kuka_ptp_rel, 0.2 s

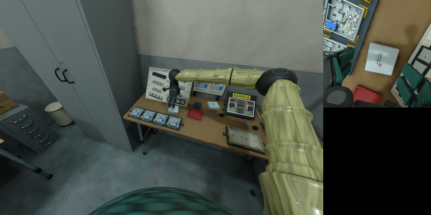R joints 105 32 69 89 103 77 -21, 825 -106 900, 0 1 -100, 97 -25 0, 96. Torso joints 578. Base. Camera 135 -3 1435, 76 -2 -65, -2 -100 0

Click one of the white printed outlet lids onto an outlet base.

PTP_REL {A1 0.44, A2 4.13, A3 -0.58, A4 0.96, A5 -0.35, A6 -0.11, A7 -4.37}
